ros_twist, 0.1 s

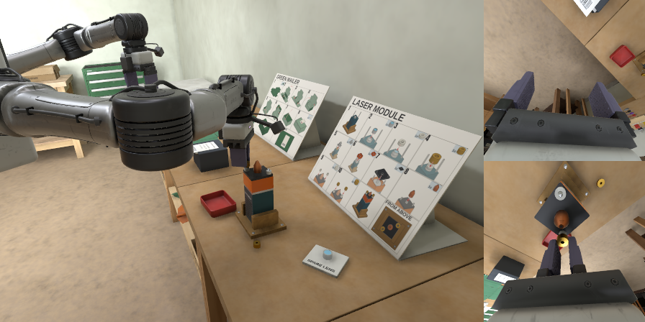R 419 -489 180, 0 0 -100, -91 -40 0, 17. L 441 -80 330, 0 0 -100, 0 -100 0, 94. Base. Camera -128 -963 495, 69 60 -40, 63 -77 -6

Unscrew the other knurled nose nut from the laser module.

right_twist: {linear: {x: -0.013, y: -0.022, z: 0.000}, angular: {x: 0.00, y: 0.00, z: 2.06}}
right_gripper: {position: 0.010}
left_twist: {linear: {x: 0.000, y: 0.000, z: 0.000}, angular: {x: 0.00, y: 0.00, z: 0.00}}
left_gripper: {position: 0.094}
cmd_vel: {linear: {x: 0.000, y: 0.000}, angular: {z: 0.00}}
